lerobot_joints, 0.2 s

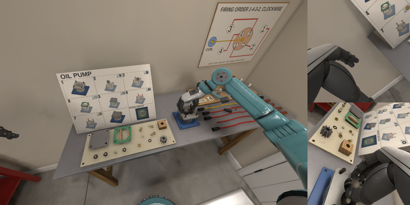R joints 44 52 -23 104 87 -85 -41, 475 -271 71, 0 -1 -100, 31 95 -1, 22, tips 16 25 124, 24 63 126, 6 61 125. L joints 50 111 -45 134 76 -46 40, 398 410 151, 0 0 -100, -100 0 0, 96, tips 15 12 123, 21 -106 124, 4 -106 125. Torso joints 253. Base. Head -14 44. Camera 169 -20 481, 69 -18 -70, -25 -97 0
{"right_j1.pos": 44.1, "right_j2.pos": 52.3, "right_j3.pos": -23.3, "right_j4.pos": 104.0, "right_j5.pos": 87.4, "right_j6.pos": -84.5, "right_j7.pos": -40.9, "right_grip.pos": 23, "right_thumb_x.pos": 15.6, "right_thumb_y.pos": 24.8, "right_thumb_z.pos": 124.2, "right_index_x.pos": 23.6, "right_index_y.pos": 62.8, "right_index_z.pos": 125.6, "right_middle_x.pos": 6.0, "right_middle_y.pos": 60.7, "right_middle_z.pos": 125.3, "left_j1.pos": 50.4, "left_j2.pos": 110.7, "left_j3.pos": -44.9, "left_j4.pos": 133.7, "left_j5.pos": 76.4, "left_j6.pos": -46.4, "left_j7.pos": 40.0, "left_grip.pos": 100, "left_thumb_x.pos": 15.2, "left_thumb_y.pos": 12.0, "left_thumb_z.pos": 123.1, "left_index_x.pos": 21.2, "left_index_y.pos": -105.7, "left_index_z.pos": 124.2, "left_middle_x.pos": 4.1, "left_middle_y.pos": -106.2, "left_middle_z.pos": 125.3, "t1.pos": 253.4, "forward.pos": 0.0, "left.pos": 0.0, "turn_left.pos": 0.0, "pan.pos": -14.2, "tilt.pos": 44.4}

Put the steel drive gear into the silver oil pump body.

{"right_j1.pos": 43.5, "right_j2.pos": 52.3, "right_j3.pos": -23.4, "right_j4.pos": 103.9, "right_j5.pos": 87.1, "right_j6.pos": -84.0, "right_j7.pos": -41.4, "right_grip.pos": 7, "right_thumb_x.pos": 15.9, "right_thumb_y.pos": 36.2, "right_thumb_z.pos": 121.7, "right_index_x.pos": 22.8, "right_index_y.pos": 57.4, "right_index_z.pos": 124.2, "right_middle_x.pos": 6.2, "right_middle_y.pos": 53.7, "right_middle_z.pos": 122.3, "left_j1.pos": 50.4, "left_j2.pos": 110.7, "left_j3.pos": -45.0, "left_j4.pos": 133.7, "left_j5.pos": 76.3, "left_j6.pos": -46.4, "left_j7.pos": 40.1, "left_grip.pos": 100, "left_thumb_x.pos": 15.2, "left_thumb_y.pos": 12.0, "left_thumb_z.pos": 123.1, "left_index_x.pos": 21.2, "left_index_y.pos": -105.7, "left_index_z.pos": 124.2, "left_middle_x.pos": 4.1, "left_middle_y.pos": -106.2, "left_middle_z.pos": 125.3, "t1.pos": 253.4, "forward.pos": 0.0, "left.pos": 0.0, "turn_left.pos": 0.0, "pan.pos": -14.2, "tilt.pos": 44.4}
